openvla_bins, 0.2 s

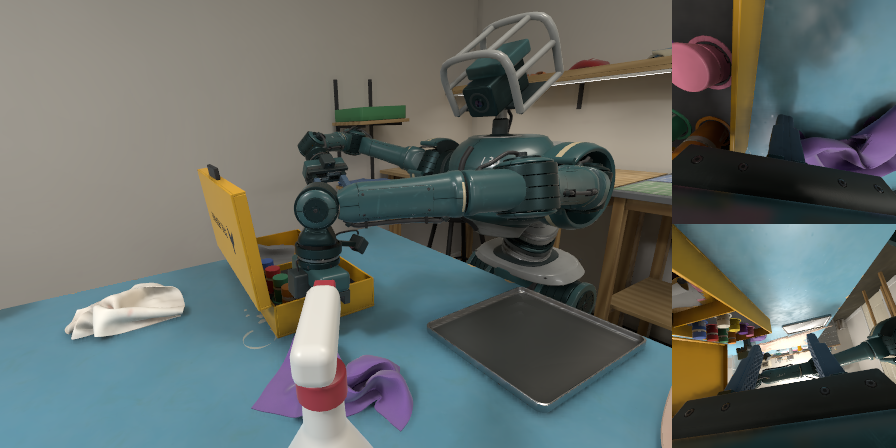R 6 -71 885, 37 74 -55, 91 -17 38, 60. L -25 175 556, 1 97 25, 47 22 -86, 0. Base. Camera 338, -6 -96 -29

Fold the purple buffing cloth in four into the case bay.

128 128 128 128 128 128 140 132 127 130 131 129 123 0 128 128 128
